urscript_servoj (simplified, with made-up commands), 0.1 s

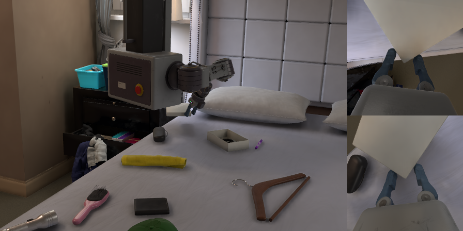R joints 93 -5 70 67 45 -18 76, 407 111 96, -2 47 -88, 100 6 0, 37. L joints 113 45 27 75 24 -48 49, 445 323 96, 3 -46 -89, -100 -6 0, 37. Torso joints 400. Base. Camera -1180 -1366 688, 68 68 -27, 71 -70 2
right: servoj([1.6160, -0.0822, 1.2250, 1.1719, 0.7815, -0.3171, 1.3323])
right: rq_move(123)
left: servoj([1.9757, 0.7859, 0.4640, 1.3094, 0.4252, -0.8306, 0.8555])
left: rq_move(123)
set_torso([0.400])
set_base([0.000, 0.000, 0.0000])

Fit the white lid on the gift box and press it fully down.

right: servoj([1.6581, 0.0761, 1.2318, 1.3196, 0.7932, -0.3482, 1.2657])
right: rq_move(138)
left: servoj([2.0472, 0.8092, 0.5222, 1.5043, 0.4692, -0.6898, 0.9754])
left: rq_move(138)
set_torso([0.397])
set_base([0.000, 0.000, 0.0001])
